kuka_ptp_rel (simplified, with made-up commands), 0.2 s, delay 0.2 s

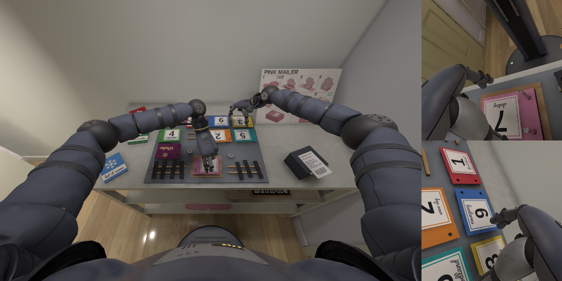R joints 78 33 -93 65 96 -41 -17, 681 -151 91, 1 2 -100, 71 70 2, 96, tips 15 -9 124, 24 102 125, 6 102 125, -10 40 66, -21 39 59. L joints 72 19 -87 79 110 -90 -100, 438 28 78, 0 0 -100, 93 37 0, 96, tips 15 9 124, 24 -102 126, 7 -102 126, -9 -40 66, -22 -39 60. Torso joints 711. Base. Head 0 52. Camera 125 -1 615, 61 0 -79, 0 -100 0

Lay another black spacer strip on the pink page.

R: PTP_REL {A1 0.03, A2 0.01, A3 -0.01, A4 0.04, A5 -0.02, A6 -0.01, A7 0.05}
R: GRIP(96.0)
L: PTP_REL {A1 -0.75, A2 8.11, A3 -0.55, A4 9.13, A5 -4.29, A6 12.38, A7 18.23}
L: GRIP(95.1)
